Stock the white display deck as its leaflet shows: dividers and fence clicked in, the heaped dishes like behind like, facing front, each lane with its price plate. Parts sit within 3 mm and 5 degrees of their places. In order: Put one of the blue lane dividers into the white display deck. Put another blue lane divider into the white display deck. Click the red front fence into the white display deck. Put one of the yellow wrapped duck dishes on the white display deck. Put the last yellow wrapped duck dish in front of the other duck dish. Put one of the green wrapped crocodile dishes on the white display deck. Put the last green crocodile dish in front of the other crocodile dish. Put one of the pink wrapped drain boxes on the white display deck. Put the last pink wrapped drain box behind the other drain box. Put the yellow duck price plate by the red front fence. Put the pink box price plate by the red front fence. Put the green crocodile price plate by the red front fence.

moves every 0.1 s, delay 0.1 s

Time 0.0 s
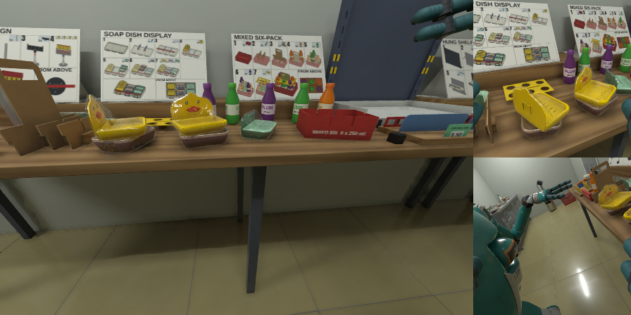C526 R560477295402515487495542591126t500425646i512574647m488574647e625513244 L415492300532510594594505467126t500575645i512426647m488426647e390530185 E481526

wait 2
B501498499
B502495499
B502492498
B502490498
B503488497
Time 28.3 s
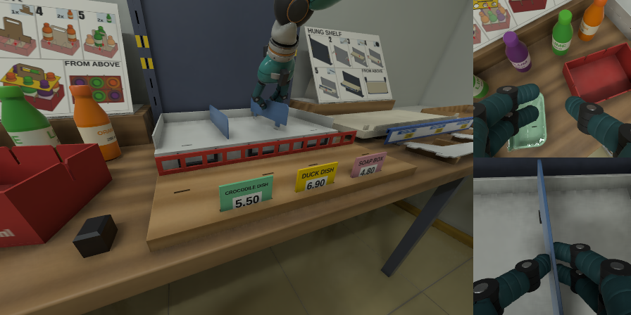C526 R519520372496581558596488524000t500492644i512506646m488506646e583446305 L378475273516582555596500472023t500521646i512480646m488480646e379430167 E481526

R499507500e503513502
R500508500e501511502
R500507500e502509501
R500503500e502504500
R500502499e502503500
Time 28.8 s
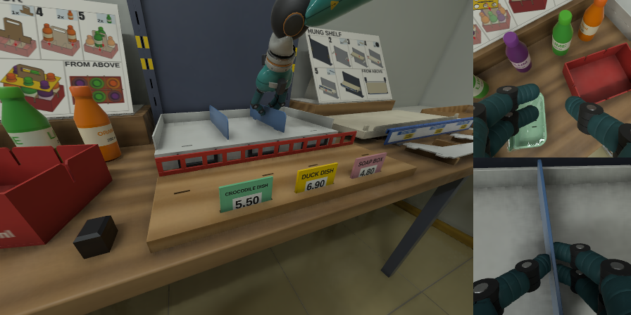C526 R519524372495581559596488524000t500492644i512506646m488506646e584451306 L378475273516582555596500472023t500521646i512480646m488480646e379430167 E481526

hold
hold
R500502499499500500500t500530480i500473484m500473484 L500501500
R500509499e497502502 L499507501499500500500e504497502
R500515499e495500503 L499513501e508498503
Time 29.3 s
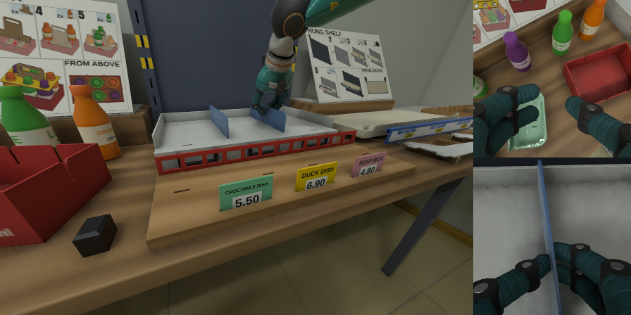C526 R519523372495581558596488524000t500492644i512506646m488506646e584451306 L378475273516582554596500472023t500521646i512480646m488480646e380429168 E481526

R500516499e494498502 L500512501e508502501
R501514499e495498501 L501503501501500500500
R501513499e497500501
Re497501501
hold
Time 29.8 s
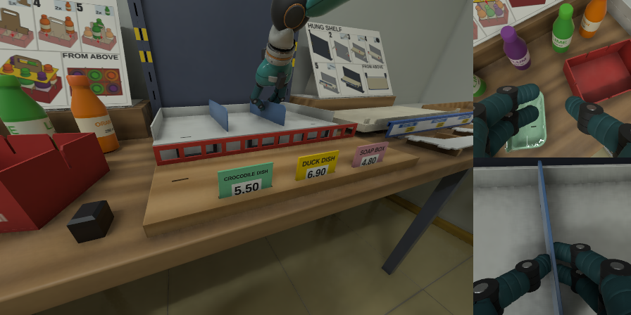C526 R518520373495580559596488524000t500493643i512506646m488506646e583445307 L378475274516582555596500472023t500521646i512480646m488480646e382426169 E481526

hold
R501511499t500525484i500478488m500478488
R500508499t500510495i500491496m500491496
R500505499t500499500i500501500m500501500
R501502498t500498500i500502500m500502500
R501494497t500497500i500502500m500502500
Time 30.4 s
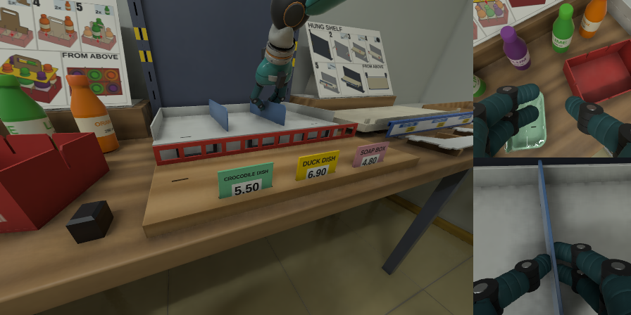C526 R518520373495581558596488524000t500491644i512508646m488508646e583444307 L378474274516582554596500472023t500521646i512480646m488480646e382426168 E481526

R500484496t500496500i500503500m500503500
R500476492t500489501i500512500m500511500
R501474488t500490501i500510500
R501476487t500493501i500508500
R501481488e509496495
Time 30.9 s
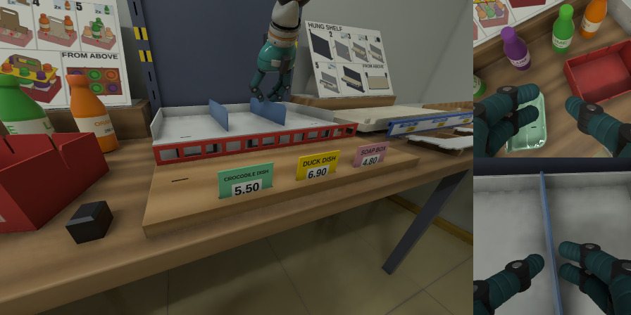C526 R519510369495581558596488524020t500481645i512518646m488517646e586439304 L378474274516582554596500472023t500521646i512480646m488480646e382426168 E481526

R501490493e505498497
R501498498e500500500 L500500500
hold
hold
hold
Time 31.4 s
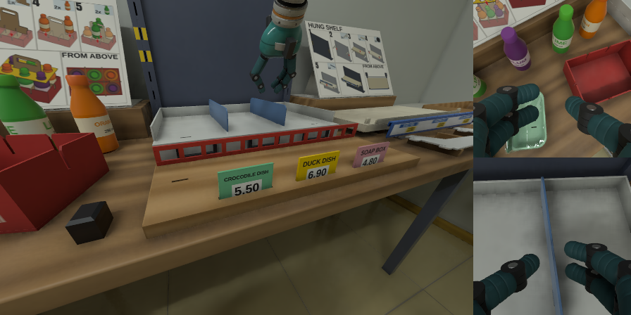C526 R519506366495581558596488524023t500480645i512519646m488520646e588439303 L378474274516582554596500472023t500521646i512480646m488480646e382426168 E481526

R500500500
R500492500500498501500 L507502502499501501500
R501480500500495501500 L520505507498503502500
R504468497499491501500 L533508512497506502500
R509460493498487502500 L543510516495508503500
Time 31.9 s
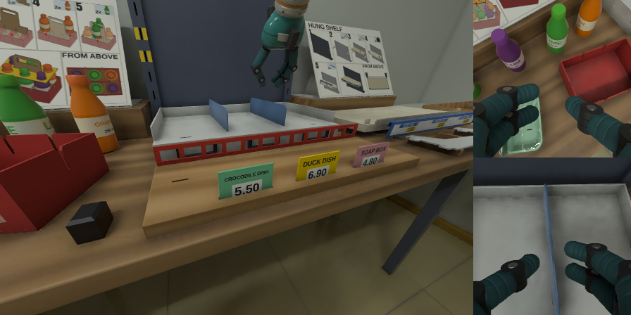C526 R520498365490581557594489531023t500480645i512519646m488520646e592436300 L386476277516584551595502467023t500521646i512480646m488480646e380426172 E481526

R516462489498486503500 L546511517495508503500
R522470484499486502500 L543510515495508503500
R524476481499487502500 L539509513496508503500
R525482480498489502500 L535508513497506502500e468557554
R525486479498490501500 L534508513497506502500e475559561
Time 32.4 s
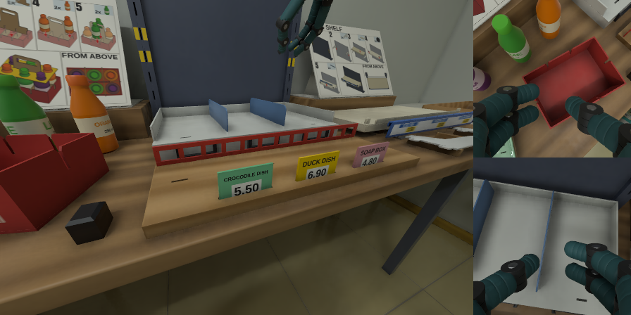C526 R531482357473582551584494554023t500480645i512519646m488520646e610437288 L409482284518589542589503454023t500521646i512480646m488480646e365443194 E481526

R527488478498489501500 L535508514497506503500e488546565
R532487475498488502500 L542509516496507504500e499533571
R537485472497487502500 L549510518496509505500
R538484470497486501500 L552512519496510505500
R536484471497486501500 L551512518496509505500
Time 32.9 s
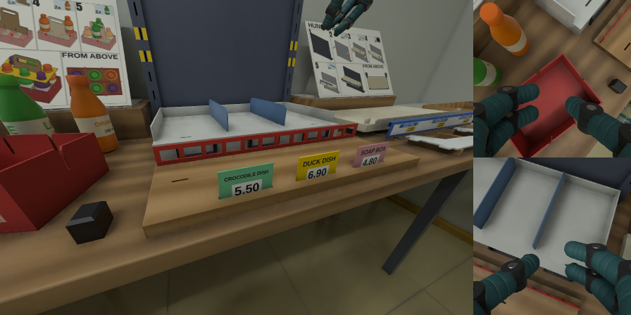C526 R548474342460582541570498572023t500480645i512519646m488520646e626444271 L432487293517593533581506441023t500521646i512480646m488480646e367461233 E481526

R529487476498489501500 L551512518496509505500
R522491483498492501500e510507482 L551511518496509505500
R512495491498495500500 L551511518496509505500
R504499497 L551512518497509505500
L551512518497510505500
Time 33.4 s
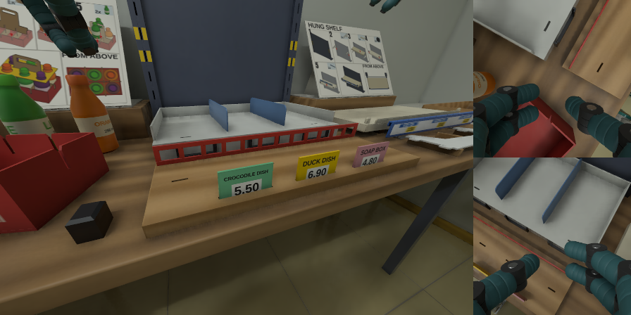C526 R558469334454583533559501580023t500480645i512519646m488520646e631448263 L460493302512597523569509428023t500521646i512480646m488480646e388464264 E481526

L551511518497510505500e545487534
L551511518498509505500e546483529
L551511518499509505500
L551512518498509505500
L550511518498509505500
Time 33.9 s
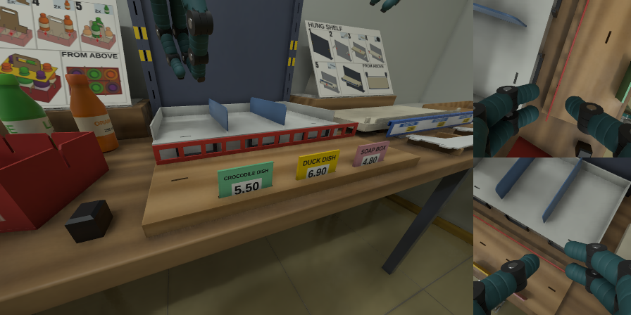C526 R558469334454583533560501580023t500480645i512519646m488520646e631448263 L487499312505599516554511416023t500521646i512480646m488480646e415459280 E481526

L551511518499509505500
L551512518499509506500
L549515517499510506500
L544518515499510505500
L530521511500507504500
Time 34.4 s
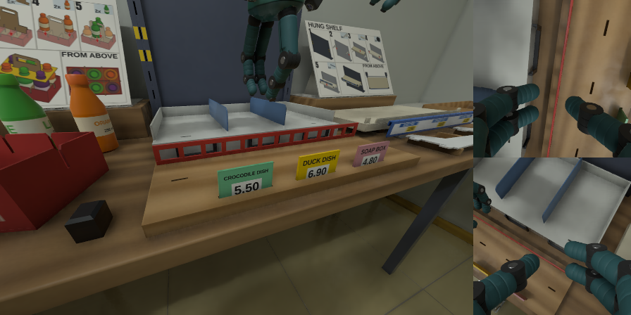C526 R558469334454583533560501580023t500480645i512519646m488520646e631448263 L513507321496599513537513408023t500521646i512480646m488480646e447458285 E481526

L514523506501504502500
L504515502501502500500
hold
L500501500500500500500
hold
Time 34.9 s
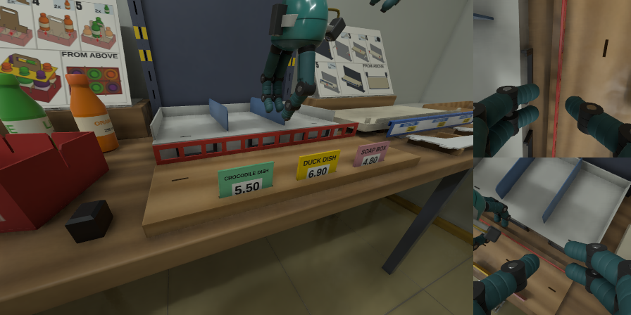C526 R558469334454583533559501580023t500480645i512519646m488520646e631448263 L517513323494599514533515407023t500521646i512480646m488480646e453460285 E481526

hold
L499508500
L499516500
L500519499
L500517499
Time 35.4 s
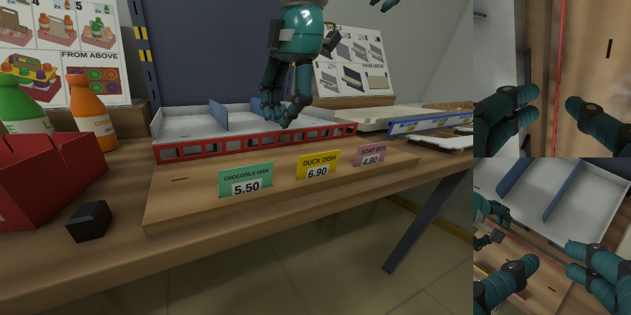C526 R558469334454583533560501580023t500480645i512519646m488520646e631448263 L517519323494599513533515407023t500521646i512480646m488480646e452463285 E481526

L500516500
L500514500
L500509500
hold
hold
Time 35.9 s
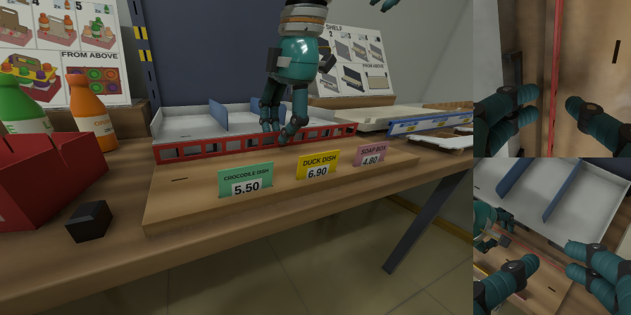C526 R558469334454583533560501580023t500480645i512519646m488520646e631448263 L517525322494599513533515407023t500521646i512480646m488480646e452467285 E481526

hold
Lt500495500i500504500m500505500
hold
Lt500495500i500504500
Lt500495500i500505500m500505500
Lt500495500m500505500
Lt500495500i500505500m500505500
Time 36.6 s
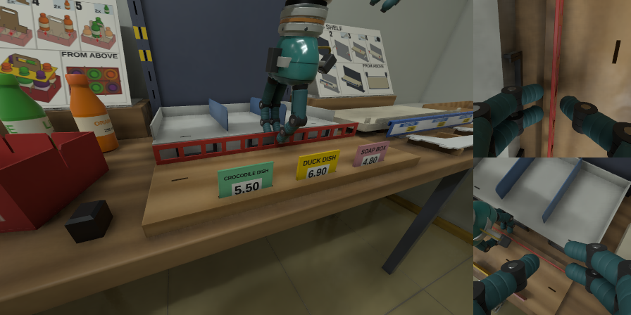C526 R558469334454583533560501580023t500480645i512519646m488520646e631448263 L517525322494599513533515407011t500514646i512485646m488486647e452467285 E481526

Lt500495500i500505500m500505500
Lt500495500i500505500m500505500
Lt500495500i500505500m500505500
Lt500499500i500505500m500501500
Lt500493497i500504498m500505498
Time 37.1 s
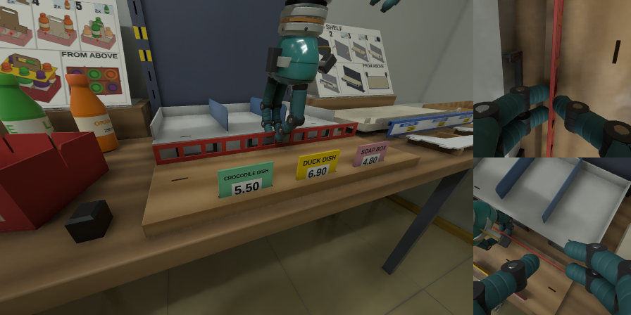C526 R558469334454583533560501580023t500480645i512519646m488520646e631448263 L517525322494599513533515407000t500509646i512491647m488491647e452467285 E481526

Lt500480488i500514492m500516492
Lt500468478i500523486m500525486
Lt500466475i500526484m500528483
L500494500t500468477i500526485m500527484
L500483500
